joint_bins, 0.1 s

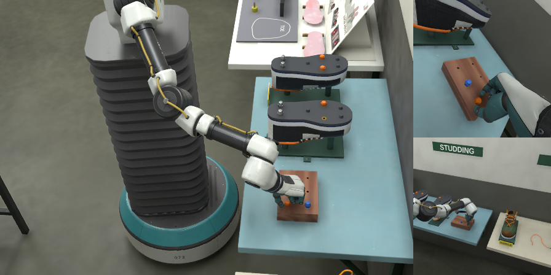R joints 20 51 51 79 -61 -60, 421 -600 58, 0 0 -100, 94 35 0, 15, tips 15 25 124, 15 68 126, 6 43 74, -10 40 66, -21 39 60. Torso joints 441. Base. Camera 264 -1600 1338, -4 71 -70, 100 -2 -8

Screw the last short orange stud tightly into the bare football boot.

129 127 126 127 128 127 39 128 128 128 128 128 128 128 128 128 128 128 128 128 128 128 128 128 128 128
